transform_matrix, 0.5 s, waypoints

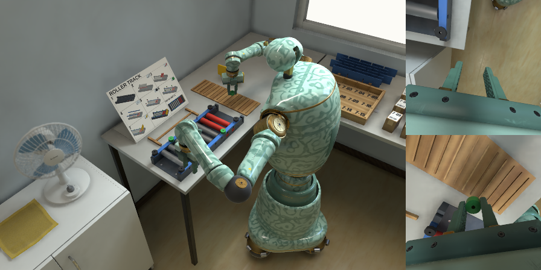R 445 -204 900, 0 -1 -100, -84 -54 1, 27. L 360 439 974, 1 0 -100, -97 25 -1, 41. Base. Camera -135 1190 1998, 36 -63 -69, -89 -45 -5
right matrix: 0.535 -0.845 -0.002 0.445 -0.845 -0.535 -0.011 -0.204 0.009 0.008 -1.000 0.900; gripper: 0.027
left matrix: -0.253 -0.967 0.008 0.360 -0.967 0.253 0.000 0.439 -0.002 -0.008 -1.000 0.974; gripper: 0.041
base: 0.000 0.000 0.000

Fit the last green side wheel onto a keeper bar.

right matrix: 0.537 -0.844 0.002 0.511 -0.844 -0.537 -0.006 -0.025 0.006 0.001 -1.000 0.905; gripper: 0.000
left matrix: -0.253 -0.967 0.008 0.360 -0.967 0.253 -0.002 0.439 -0.001 -0.008 -1.000 0.973
